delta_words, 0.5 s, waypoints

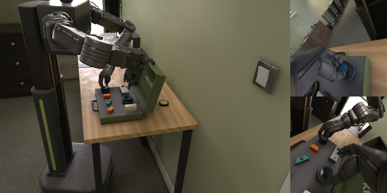R -66 531 1071, -14 99 -3, -26 -1 96, 67, tips 12 -1 104, 20 79 105, 5 79 105, -9 33 56, -18 32 50. L -202 601 1185, 2 100 -5, 49 4 87, 21, tips 13 -24 103, 20 -57 105, 5 -59 105, -9 -34 55, -18 -33 50. Base. Camera 1485, 2 49 87, 100 -4 0

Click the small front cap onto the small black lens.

R right 1 away 1 tipaway 0 close 1t500500500i500500500m500501500r500500500l500500500 L down 14 away 1 tipaway 0 close 2t500498500i500502500m500504499r500500499l500500500 B500500500
